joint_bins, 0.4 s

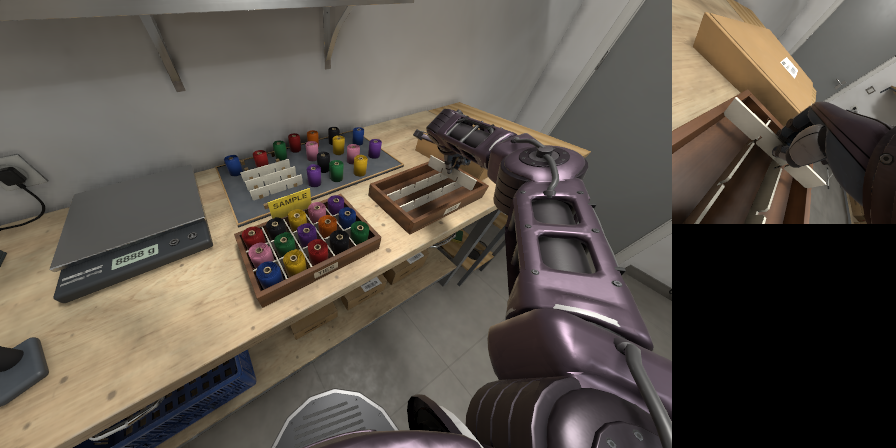R joints 97 46 -112 46 59 -71 79, 602 -523 71, -1 -16 -99, 33 -93 15, 0, tips 13 34 104, 20 44 105, 5 43 106, -8 36 47, -18 35 43. Torso joints 640. Base. Camera 128 -24 461, 66 -18 -73, -27 -96 0

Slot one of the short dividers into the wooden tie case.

126 134 129 139 124 132 139 0 128 128 128 128 128 128 128 128 128 128 128 128 128 128 128 128 128 128 128
